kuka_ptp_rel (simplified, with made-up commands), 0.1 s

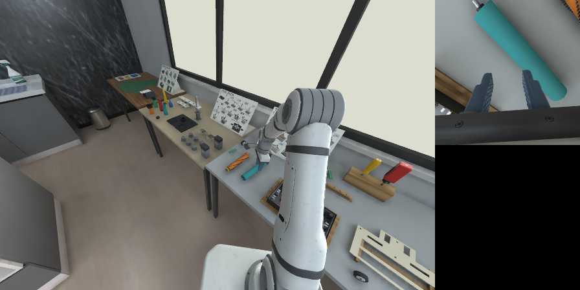R joints 1 34 107 0 40 -98, 579 -10 94, 0 0 -100, 99 13 0, 38. Torso joints 496. Base. Camera 7 160 735, 74 9 -66, 12 -99 0

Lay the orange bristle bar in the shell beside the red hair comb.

PTP_REL {A1 -0.79, A2 1.46, A3 -2.98, A4 -0.11, A5 1.75, A6 -3.28}
GRIP(43.2)
